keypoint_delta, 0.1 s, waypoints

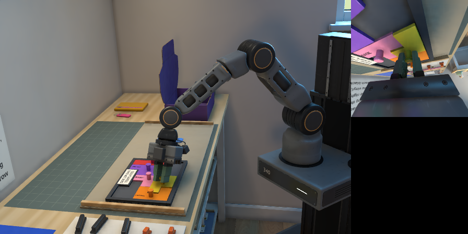R -77 584 1038, -20 90 -38, 89 0 -46, 16. Base. Camera 1451, -2 35 94, 100 6 0

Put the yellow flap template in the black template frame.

R500503500514501493486501507 B500500500
